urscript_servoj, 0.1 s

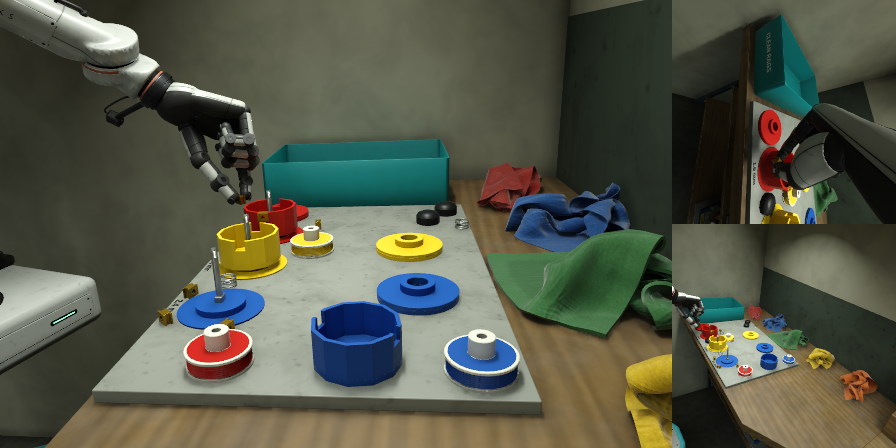R joints -56 -18 138 -55 26 11, 385 332 885, 47 -20 -86, 39 92 0, 0, tips 21 52 177, 23 78 178, 9 63 92, -14 59 82, -31 59 74. Torso joints 355. Base. Camera 898 -397 1095, -40 87 -30, 92 40 -5
servoj([-0.9809, -0.3072, 2.4068, -0.9640, 0.4606, 0.2000])
rq_move(255)
set_thumb([0.021, 0.052, 0.177])
set_index([0.023, 0.078, 0.178])
set_middle([0.009, 0.063, 0.092])
set_ring([-0.014, 0.059, 0.082])
set_little([-0.031, 0.059, 0.074])
set_torso([0.355])
set_base([0.000, 0.000, 0.0000])

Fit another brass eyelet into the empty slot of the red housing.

servoj([-0.9117, -0.3225, 2.3813, -0.6351, 0.3966, -0.1680])
rq_move(254)
set_thumb([0.022, 0.059, 0.175])
set_index([0.024, 0.073, 0.176])
set_little([-0.030, 0.058, 0.074])
